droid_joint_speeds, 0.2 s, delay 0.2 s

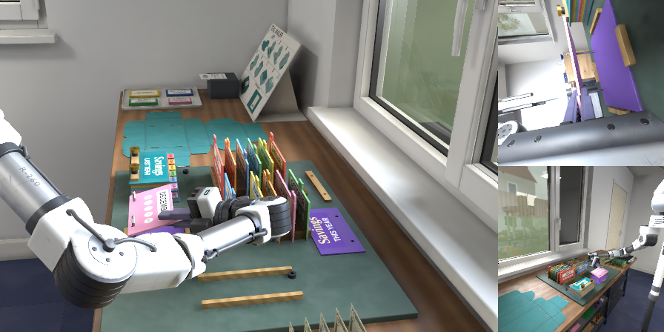R joints 50 57 -96 86 131 -107 -19, 564 113 90, -84 50 -22, 25 0 -97, 4. Torso joints 671. Base. Camera 540 -859 627, 17 90 -40, 98 -18 2

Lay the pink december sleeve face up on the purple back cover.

[-0.01, -0.01, -0.01, -0.02, -0.01, 0.00, -0.02, 1.00, 0.001, 0.000, 0.000, 0.00]
